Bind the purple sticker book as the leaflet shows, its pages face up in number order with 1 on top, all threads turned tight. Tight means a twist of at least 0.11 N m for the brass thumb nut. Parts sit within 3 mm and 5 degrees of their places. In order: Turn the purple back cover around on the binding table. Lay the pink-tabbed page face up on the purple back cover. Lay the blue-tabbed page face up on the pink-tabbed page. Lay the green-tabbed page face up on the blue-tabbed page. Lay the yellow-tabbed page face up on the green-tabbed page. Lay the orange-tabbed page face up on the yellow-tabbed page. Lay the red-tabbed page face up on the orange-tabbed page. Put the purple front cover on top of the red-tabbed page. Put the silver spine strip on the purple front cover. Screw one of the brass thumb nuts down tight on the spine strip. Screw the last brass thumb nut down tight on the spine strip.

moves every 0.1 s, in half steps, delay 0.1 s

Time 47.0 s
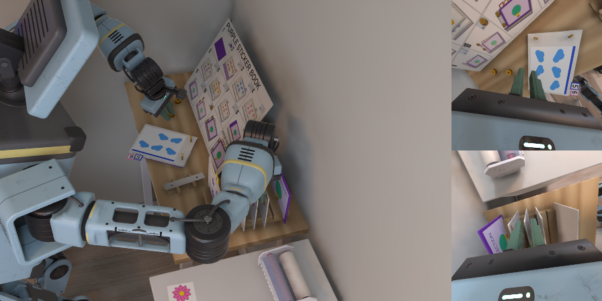C547 R527805487503599486403499475017e496752422 L464811570524594522449532420013e392737603

R500500500500500500483
hold
hold
hold
hold
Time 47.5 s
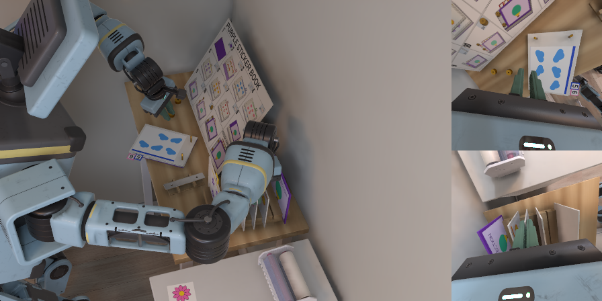C547 R527805486503599486403500475002e496752422 L464811570524594522449532420013e392737603

hold
R500490500
R498476501501500497500
R494452496501500493500e498474486
R488432488503500486500e495464467
R477414481507500475500
R469406476510500466500
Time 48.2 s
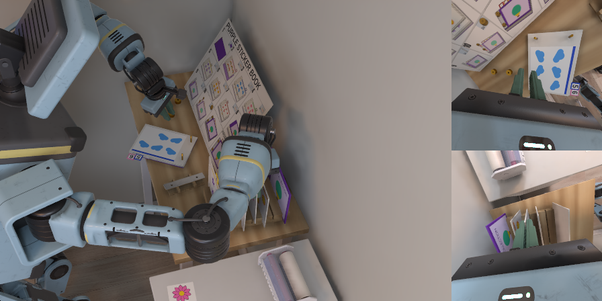C547 R526796485509599487403506475002e496747419 L464812570524594522449532420013e392738604

R463418474512500456500
R460442476512500452500
R459460478514500449500
R457470485516500450500
R459470510525500461500
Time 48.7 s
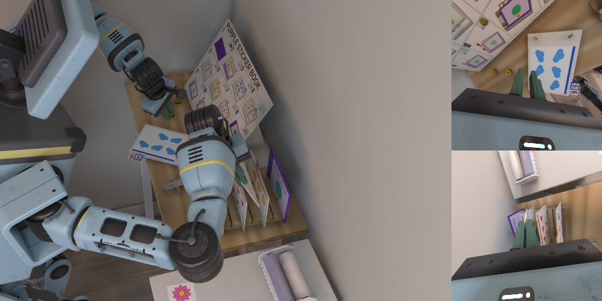C547 R516776479550587498415548478002e491741403 L464811570524594522449532420013e392738604

R461466542538500476500e498496496
R465472582555502497500e504494516
R462482613569502515500
R457504622578502531500
R452526619583504539500
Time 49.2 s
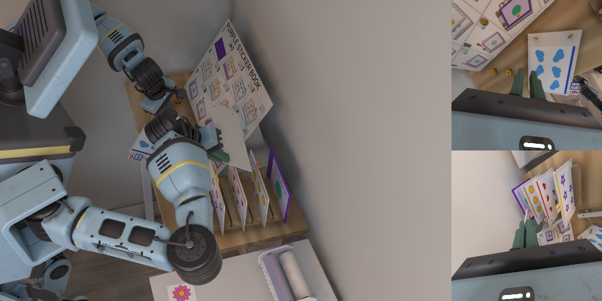C547 R505769494563572530423564506002e492742404 L464811570524594522449532420013e392737603

R448548606584508545500
R441566594581510549500
R439578577573512550500e492598506
R438588565564512551500
R438590554557512548500
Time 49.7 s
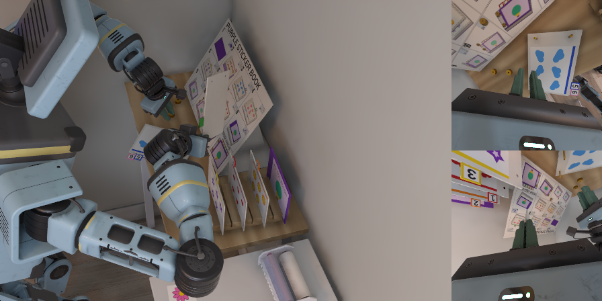C547 R491782521541552575410508544002e492762407 L464811570524594522449532420013e392737603

R438592545552514548500e462622512
R434590540548512549500e446622511
R425588539547510550500e427632511
R419580540544508555500e406634513
R410572544544506560500e386630517
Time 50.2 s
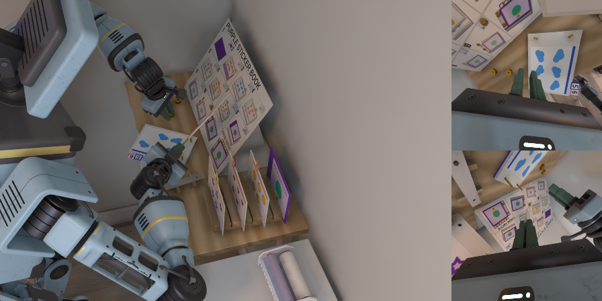C547 R473806535531528591427445542002e480796411 L464811570524594522449532420013e392737604

R403560549541502563500e373616522
R394544552539498568500e361602531
R392522558535496568500e363580541
R393502561530494563500e374560552
R409492557526494552500e398538551
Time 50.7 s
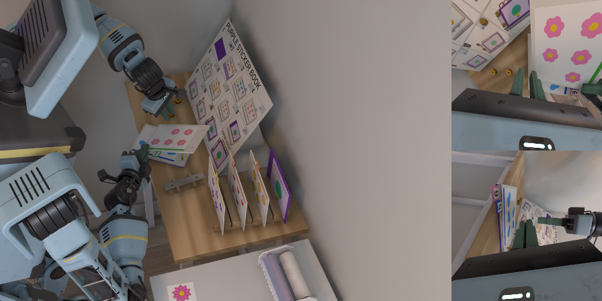C547 R446819549522508597477404513002e445826419 L464811570524594522449532420013e392737604

R436494544517494536500e425522539
R465500525509494522500
R490512508
R503510501
R504506498500500500500
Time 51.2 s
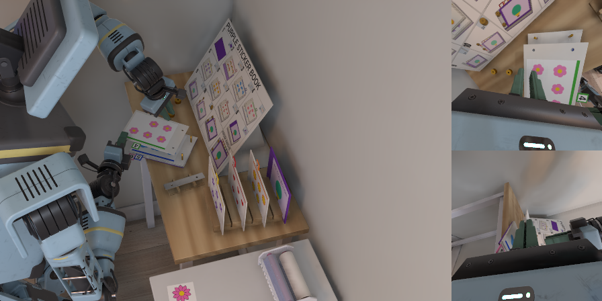C547 R431819559516499599507400498002e427832428 L464811570524594522449532420013e392737603

hold
hold
hold
R504500500
R510500498
R519500494501500497500
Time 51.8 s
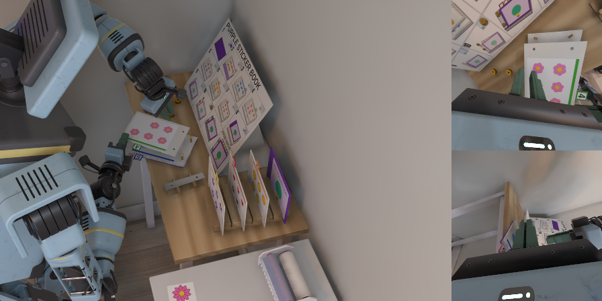C547 R432820559516499599507400498002e427832428 L464811570524594522449532420013e392737603

R525500492
R524504495
R518506497
R510508498
R504508498
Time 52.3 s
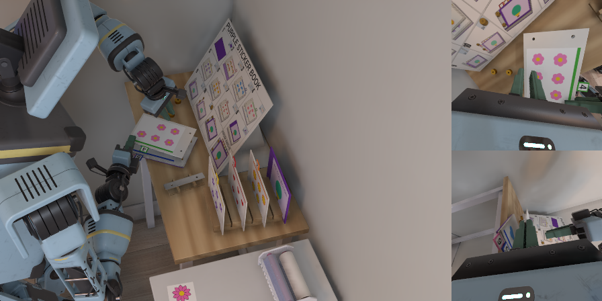C547 R437821557516499599506400498002e431831426 L464811570524594522449532420013e392737603

R502510499
R500510500
R500512500
R500510500
R500508500
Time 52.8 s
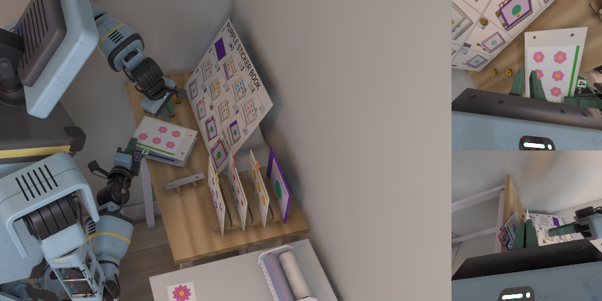C547 R438824557516498599506400497002e429831426 L464811570524594522449532420013e392737603

R500506500
hold
hold
hold
R500504500
R500506500
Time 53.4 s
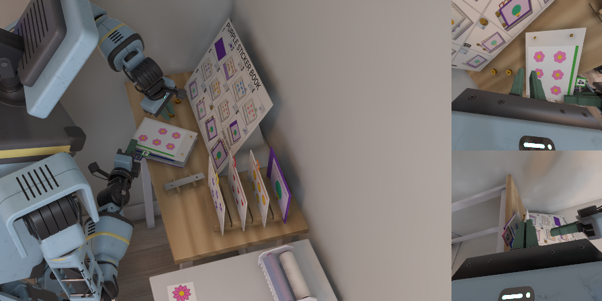C547 R438825557516499599506400498002e428831426 L464811570524594522449532420013e392737603

R500508500
R500510500500500500510
R499508498500500500509
hold
hold
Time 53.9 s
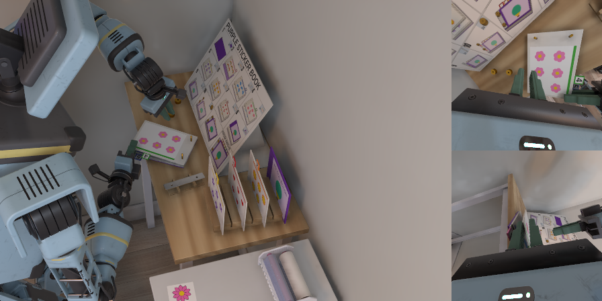C547 R438827557516498599506400497011e426832425 L464811570524594522449532420013e392737603

R498500501
R490498498
R478498494
R461496490
R448492485
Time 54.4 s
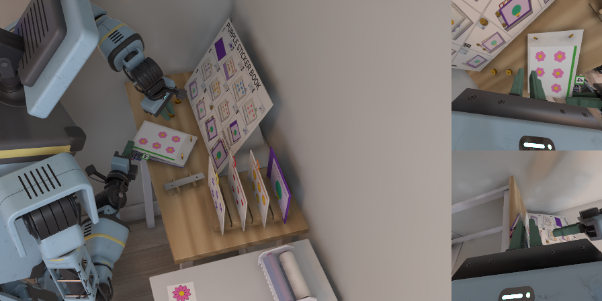C547 R435827556516499599506400498011e424832425 L464811570524594522449532420013e392737603

R451484481e473500481
R466476480498498496500
R500472474495498487500
R536468468487496475500
R574472459476494462500e653460473
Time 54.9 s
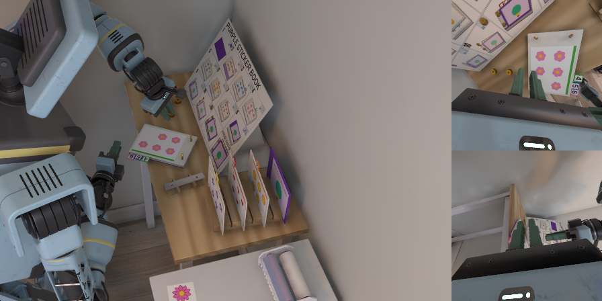C547 R428821550515501599500400501011e423831420 L464811570524594522449532420013e392737603

R599478452463494453525e675432473
R605480450456494447500e673408478
R601478452452494446500
R595478452450492447500
R592472451447488446500
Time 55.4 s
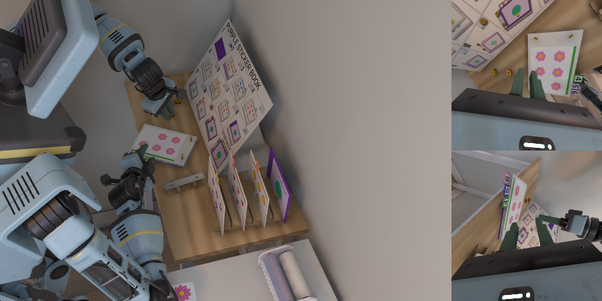C547 R453815536516531594455418535036e466812413 L464811570524594522449532420013e393738604

R592468449446484447500
R586462447442480448500e576364497
R583458444441476451500e558370498
R578454437435470453500e542378496
R577448429430466455500e528386499
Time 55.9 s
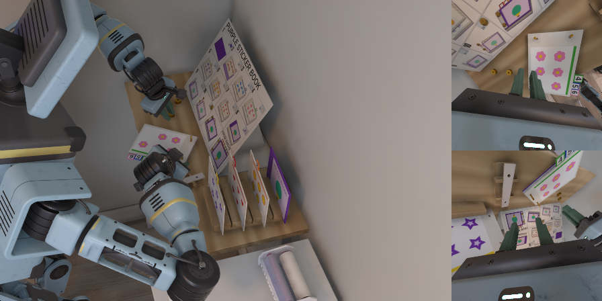C547 R477806521526566570418477552036e490776411 L464812570524594522449532420013e392737604

R572442423424460462500
R569444415420454468500
R567446410419450477500
R564448404419450486500
R555466412429458495500 L500500500
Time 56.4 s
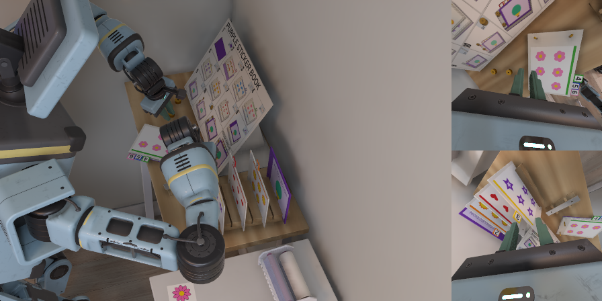C547 R497791497531592522405530508036e494750409 L464811570524594522449532420013e392738604

R545486430444466501500e500470504
R530508453462478507500e500486506
R516522476480490510500
R505522491492498508500
hold
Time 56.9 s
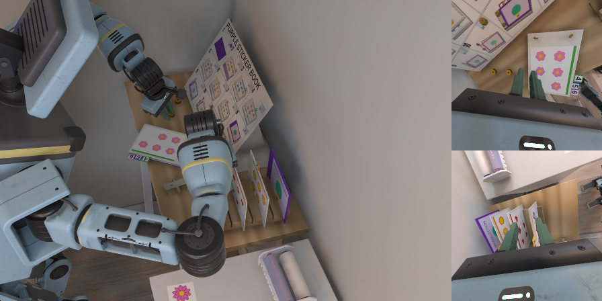C547 R505790483525597492406522475036e494744410 L464812570524594522449532420013e392738603

R501500502500500500500
hold
R501500502500500500481
R500508500499500503500
R501520497498500510500
R502534495495498519500
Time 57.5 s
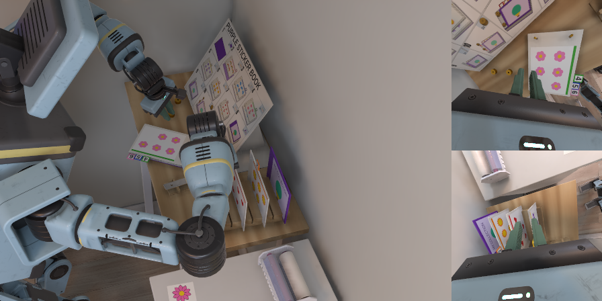C547 R505792483523597491405520475017e494745410 L464811570524594522449532420013e392737604

R501546493493498525500
R501548491494498522500
R501542493496498517500
R500528496498498510500
R499516498
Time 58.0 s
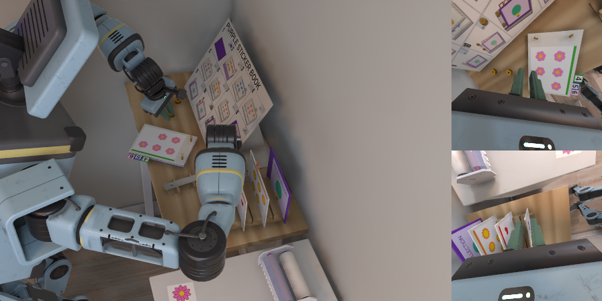C547 R506803481505599486404501473017e494750411 L464811570524594522449532420013e392737604

R500506500
hold
hold
R500500500500500500483
hold
hold
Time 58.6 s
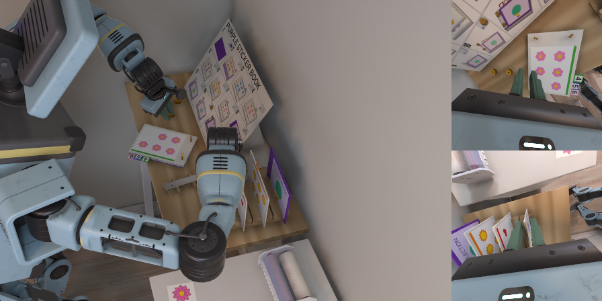C547 R506805481504599486404500473010e494751411 L464811570524594522449532420013e392737604

hold
R499500498
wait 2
R500490500
R498478501
R492456506506500498500
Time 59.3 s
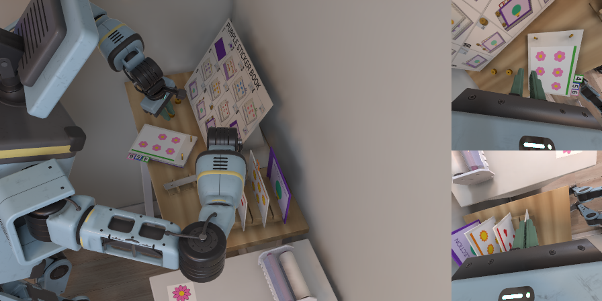C547 R506804481504599486404501473002e494751411 L464812570524594522449532420013e392737604

R482436514513504495500
R466428533525512498500e496470491
R453430558539522501500
R441450583551534509500
R433472595560542519500
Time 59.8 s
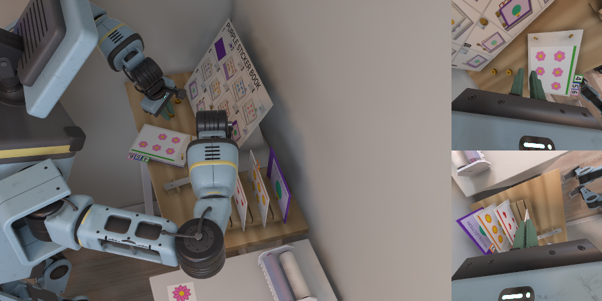C547 R499788488506600504402507483002e494745409 L464811570524594522449532420013e392737603

R430500594563550528500
R432526587564556534500
R434546577560556536500e489554474
R439556566554554536500
R443558556546548533500
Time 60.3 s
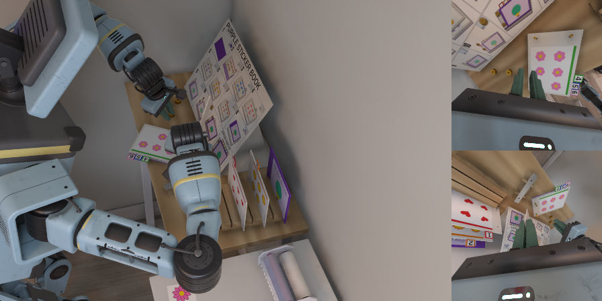C547 R481790512499583556406480528002e492755405 L464812570524594522449532420013e392737603

R450558547541542531500
R451560544538538530500
R449560545538536530500
R444558549540534533500
R441556550541532535500
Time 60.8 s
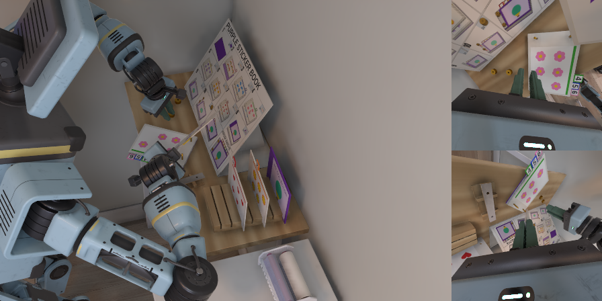C547 R466805526507555583434440545002e487779407 L464811570524594522449532420013e392737603

R437552552539528538500e414638527
R426546561542524543500e390638532
R419536570545522546500e356638540
R409522579546516548500e332624548
R409510579542510545500e324596555
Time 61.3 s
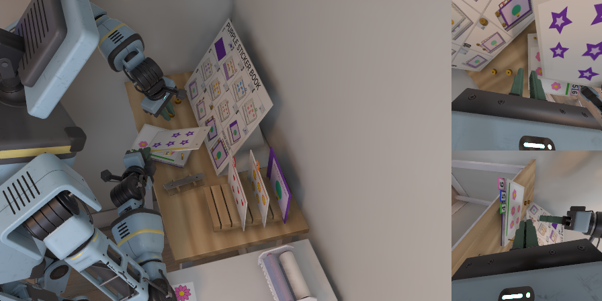C547 R448817542514523596476407526002e461816416 L464811570524594522449532420013e392738604

R422504569535506537500e345564553
R444502553526502526500
R472508531514500514500
R493514514507500506500
R502512504
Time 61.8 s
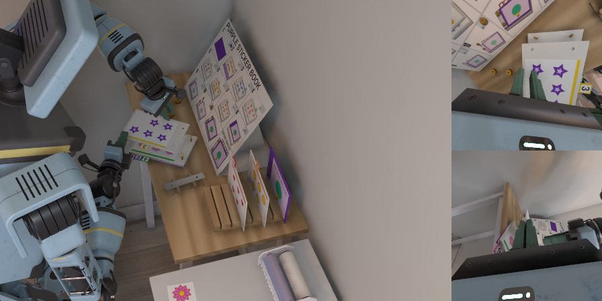C547 R431818558516499599506400498002e426832428 L464811570524594522449532420013e392738604

R502506499
hold
hold
R502500499
R506500498
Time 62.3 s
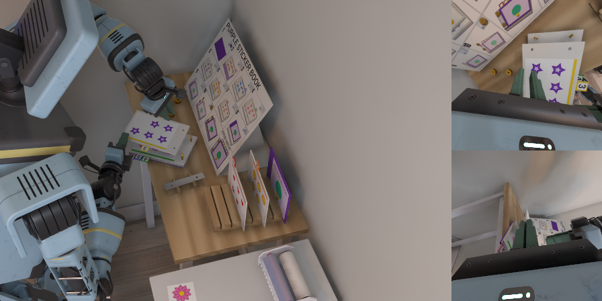C547 R432820559516498599507400497002e424832428 L464811570524594522449532420013e392737604

R509500496
R517500493
R522502491
R522504491
R518506492
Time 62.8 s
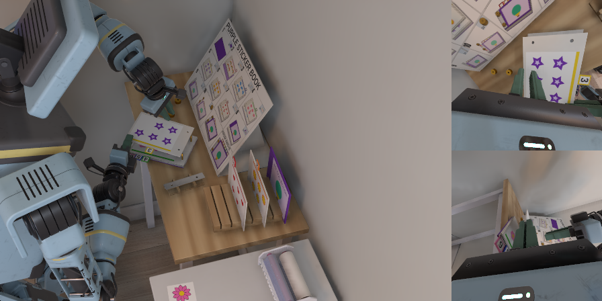C547 R436820557516498599507400497002e427832426 L464811570524594522449532420013e392738604

R511508495
R504510498
R500512500
R500512500
R500510500
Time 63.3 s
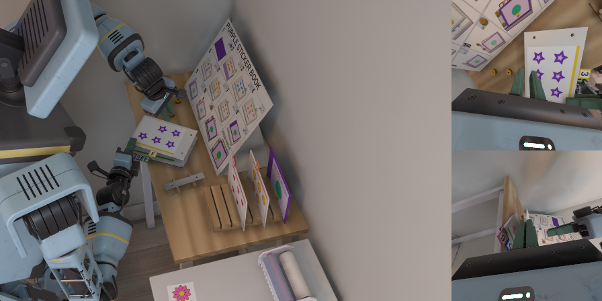C547 R438823556516498599507400497002e427832425 L464811570524594522449532420013e392738604

R500510500
R500508500
R500506500
R500502500
hold
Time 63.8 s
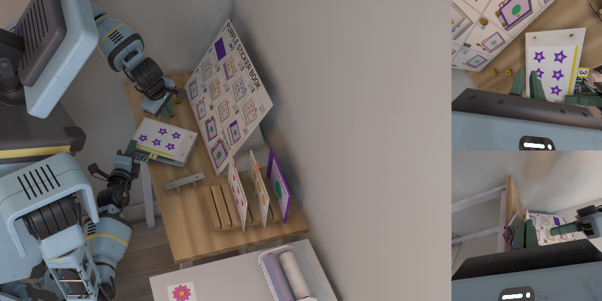C547 R438825556516498599507400497002e426832425 L464811570524594522449532420013e392738604

hold
R500502500
R500506500
R500508500
R500506500500500500510
R500504500500500500509
hold
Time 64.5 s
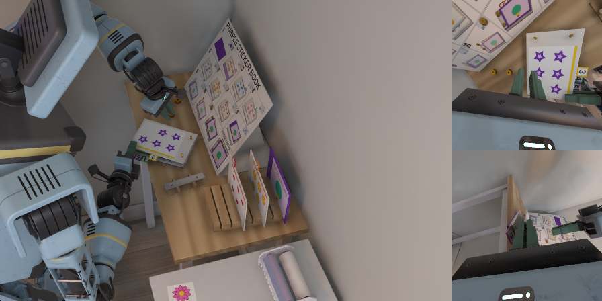C547 R438826556516498599507400497010e425832425 L464811570524594522449532420013e392738604

hold
hold
R490498498
R478498494
R460496488
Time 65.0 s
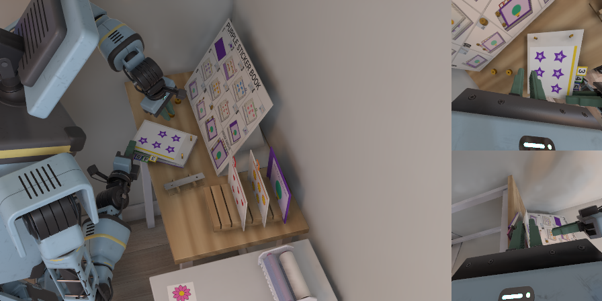C547 R436826556516498599507400497011e424832425 L464811570524594522449532420013e392738604

R450494484
R451484481499500498500
R464474480498500496500e493498483
R497462477497498488500
R534454473493496477500
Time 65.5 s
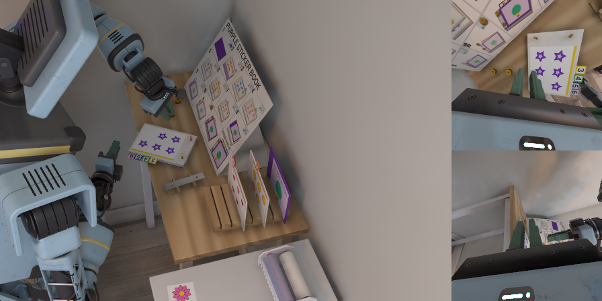C547 R426822551516499599504400498011e416832421 L464811570524594522449532420013e392738604

R571450467484494466500
R594452461475494454525
R604456459466494449500e674414480
R606458458459494448500e646404481
R602462458457494448500e626394485
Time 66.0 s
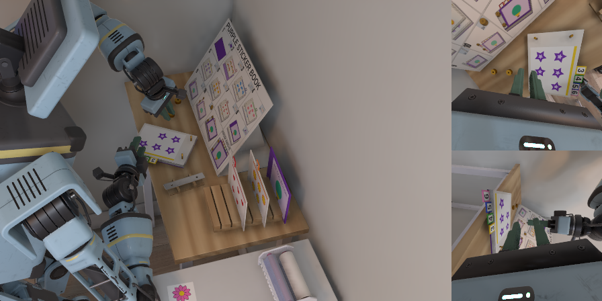C547 R448809541513516598466408520034e456819414 L464811570524594522449532420013e392737604

R597464458454494447500
R596466456452492446500
R598466455448488448500
R601466452444486448500
R605466446437482446500
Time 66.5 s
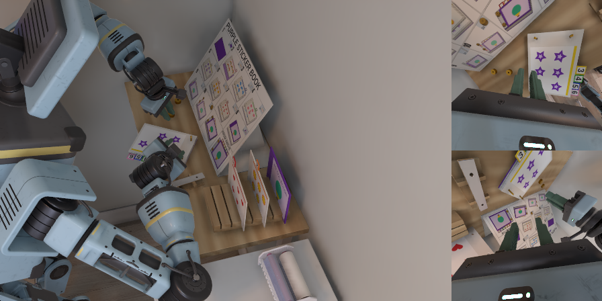C547 R475800528522550583426453548036e485786410 L464811570524594522449532420013e392738604

R611466439431476448500
R610468435427472454500
R609470433421468461500
R608470432419464471500e515424526
R607470430420460479500
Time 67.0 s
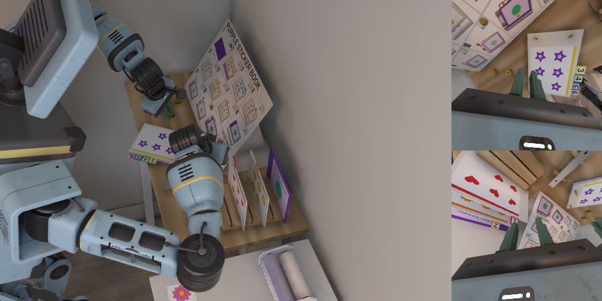C547 R505791510535583544408522533036e493759410 L464811570524594523449532420013e392738604

R605472430422458489500
R599480435428460499500
R584492446442466507500
R561508460461474510500
R536524477479484511500
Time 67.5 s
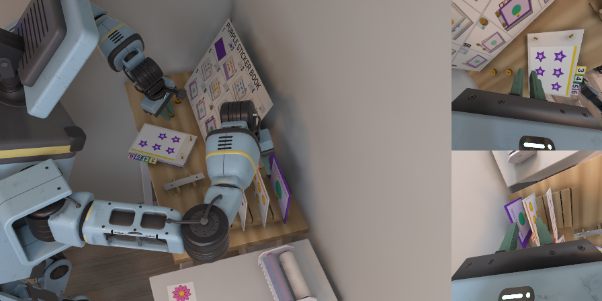C547 R531786493530595498406529480036e496746419 L464812570524594522449532420013e392737603

R515528489489494509500
R504516498495498504500
R501504502
hold
hold
R502512499500500504481e500496500
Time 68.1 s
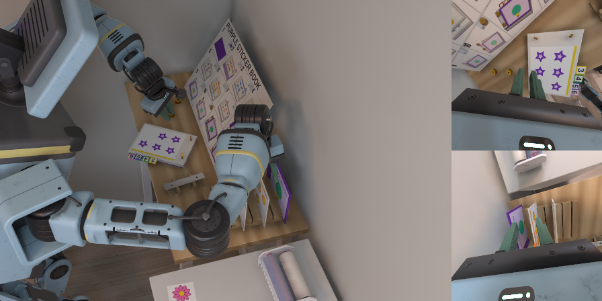C547 R534790491525596492406522473036e496747422 L464811570524594522449532420013e392737604

R503524497496502512500
R503538492495502519500
R503550492493502525500
R501550493494502522500
R501540493496500517500
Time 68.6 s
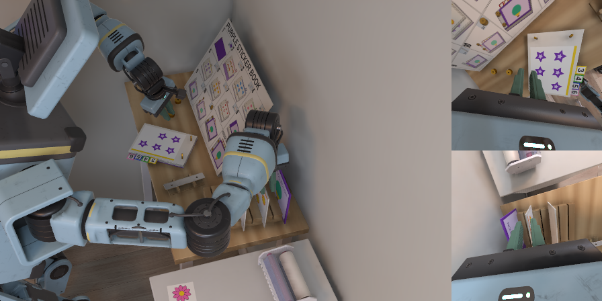C547 R535798489511599488404508474017e497749425 L464811570524594522449532420013e392738604

R500526496498500510500
R501514497
hold
R500502500
R500500500500500500483
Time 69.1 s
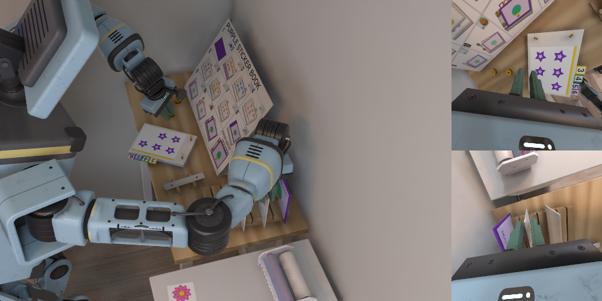C547 R535805488503599486403499475017e497752427 L464811570524594522449532420013e392738604

hold
R500500500
hold
hold
hold
hold
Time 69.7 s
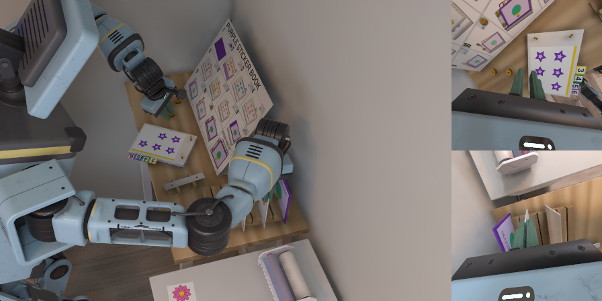C547 R535805488503599486403499475002e497752428 L464811570524594522449532420013e392738604

hold
R500490500
R497478499501500497500
R490458496502500490500
R483442490505500481500
R472432484509500468500
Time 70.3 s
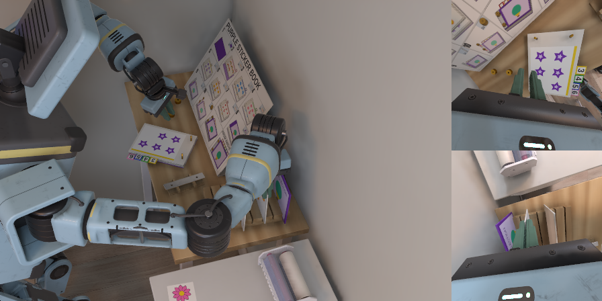C547 R533798488509599487403505475002e497750425 L464812570524594522449532420013e392738604

R462430477511500459500e486470424
R456430473514500451500
R454432473515500448500
R455438480516500450500
R458442493520500455500
